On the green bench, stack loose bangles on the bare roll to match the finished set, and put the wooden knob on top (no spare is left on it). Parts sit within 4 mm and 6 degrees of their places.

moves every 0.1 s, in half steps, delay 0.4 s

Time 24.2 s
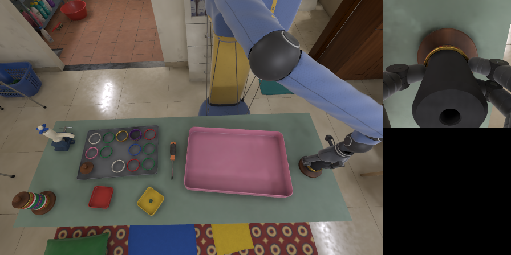C562 R643717309501600500600499495053t500462664i515537666m485537665e549583342

R500494502t500496506i500504506m500504506
Rt500496507i500504508m500505508
Rt500497506i500504505m500504506
Rt500498503i500503503
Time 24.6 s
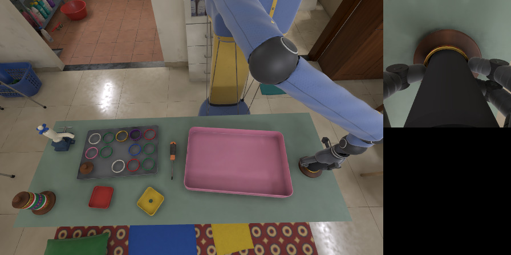C562 R643720308502600500600498495054t500461664i515538666m485538665e549584342

Rm500501502
hold
R502488502t500499500e508492501
R502474502t500499501
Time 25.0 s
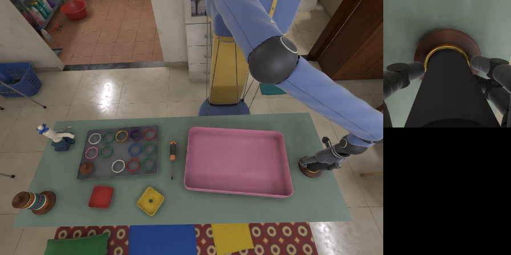C562 R643720308502600500600498495065t500456673i515543674m485544674e549584342

R500450502
R498428500
R500406502
R502392502e490434497
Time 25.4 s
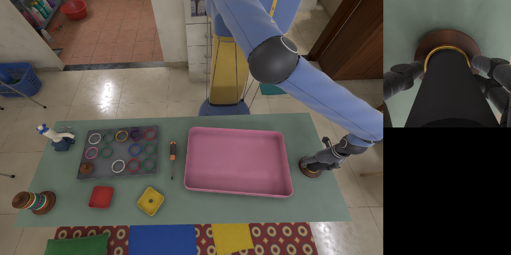C562 R643719308502600500600498495067t500455673i515544675m485545675e549581342

R492390503502498500500e480424496
R476394504502496500500t500501498i500498498m500498498
R444420503502494502500t500504493i500495493m500495493
R411454502502492502500t500505492i500495492m500495492
